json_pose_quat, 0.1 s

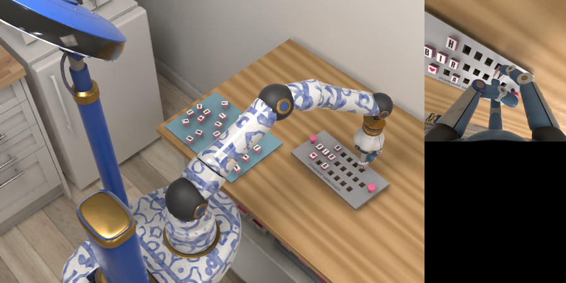R 641 -139 64, 0 5 -100, -7 -100 -5, 27, tips 0 29 102, 16 9 151, -15 10 151. Base. Camera -415 -717 1513, 40 50 -76, 75 -66 -5
{"arm": {"position": [0.641, -0.139, 0.064], "rotation": [0.023, -0.999, 0.036, 0.000], "gripper": 0.027, "thumb": [0.000, 0.029, 0.102], "index": [0.016, 0.009, 0.151], "middle": [-0.015, 0.010, 0.151]}, "base": [0.000, 0.000, 0.000]}

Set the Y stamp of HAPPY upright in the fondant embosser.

{"arm": {"position": [0.641, -0.139, 0.063], "rotation": [0.022, -0.999, 0.041, 0.004], "gripper": 0.013, "thumb": [0.000, 0.028, 0.102], "index": [0.010, 0.008, 0.149], "middle": [-0.009, 0.009, 0.149]}}
